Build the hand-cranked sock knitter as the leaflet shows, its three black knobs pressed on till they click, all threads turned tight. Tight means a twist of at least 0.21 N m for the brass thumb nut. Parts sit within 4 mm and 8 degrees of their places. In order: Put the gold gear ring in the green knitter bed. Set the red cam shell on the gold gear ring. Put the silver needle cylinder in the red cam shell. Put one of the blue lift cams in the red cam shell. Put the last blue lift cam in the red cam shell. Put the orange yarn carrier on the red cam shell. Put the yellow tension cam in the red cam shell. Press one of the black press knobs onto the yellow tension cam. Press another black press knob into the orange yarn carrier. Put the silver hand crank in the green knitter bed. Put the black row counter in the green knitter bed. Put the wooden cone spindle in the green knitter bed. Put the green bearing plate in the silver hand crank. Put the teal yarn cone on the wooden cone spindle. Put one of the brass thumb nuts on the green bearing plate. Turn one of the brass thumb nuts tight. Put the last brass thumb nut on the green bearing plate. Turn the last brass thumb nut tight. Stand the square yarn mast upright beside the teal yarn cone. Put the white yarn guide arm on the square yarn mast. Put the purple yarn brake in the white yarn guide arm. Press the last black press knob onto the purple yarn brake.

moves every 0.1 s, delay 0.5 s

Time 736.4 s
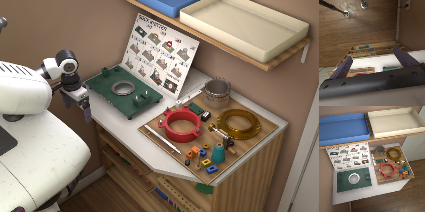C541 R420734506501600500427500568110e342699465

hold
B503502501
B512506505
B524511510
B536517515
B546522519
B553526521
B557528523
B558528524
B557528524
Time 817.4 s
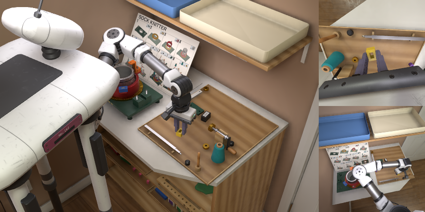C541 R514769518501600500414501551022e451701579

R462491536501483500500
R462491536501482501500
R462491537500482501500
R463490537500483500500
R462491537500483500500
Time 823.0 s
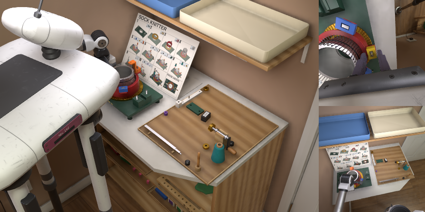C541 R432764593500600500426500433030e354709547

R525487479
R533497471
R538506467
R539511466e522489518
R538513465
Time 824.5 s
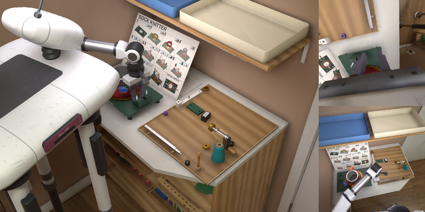C541 R473760557500600500426500433030e382697568

R532513460e563500504
R531513460e564515504
R531513458e565518500
R530514458e563512493
R529514458
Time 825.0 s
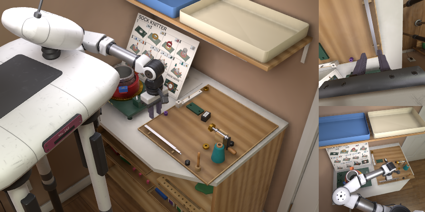C541 R492767536500600500426500433030e410698580

R528514458
R527514458
R523516463
R518517471500500500500
R512516481
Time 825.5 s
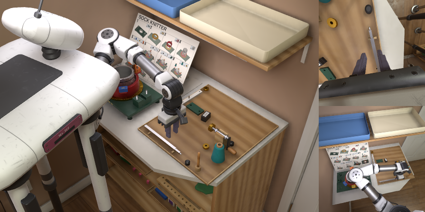C541 R509775514500600500426500433030e445702581

R507515488
R503509494
hold
R500500501
R500500501
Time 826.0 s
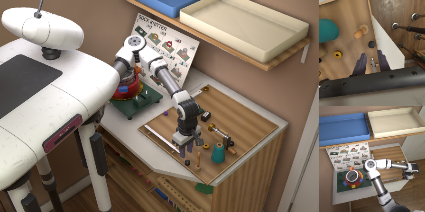C541 R521783496500600500426500433030e472705571

hold
hold
R500506500
R500512501
R500513501
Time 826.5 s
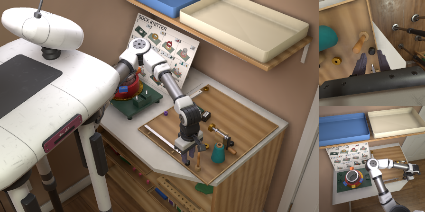C541 R523786494500600500426500433030e476707569

R500509501
R500506500
R500504500
hold
hold
R500500500500500500470
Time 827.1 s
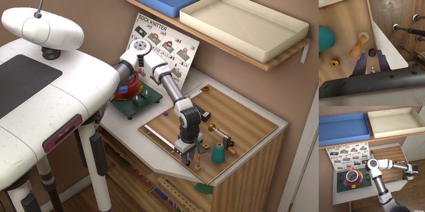C541 R523790494500600500426500433030e476709569

hold
hold
hold
hold
hold
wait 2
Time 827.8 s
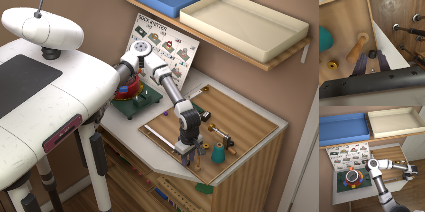C541 R523792494500600500426500433030e477710569

R499494500
R499488502
R496483507
R492481513
R486480523
R480481532
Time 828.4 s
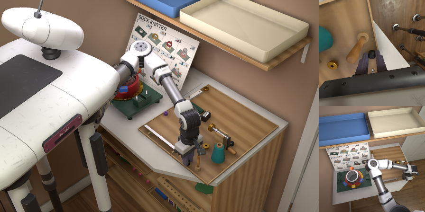C541 R523792494500600500426500433020e477710569

R475483539
R472485542
R471487543
R470487543
R469487543
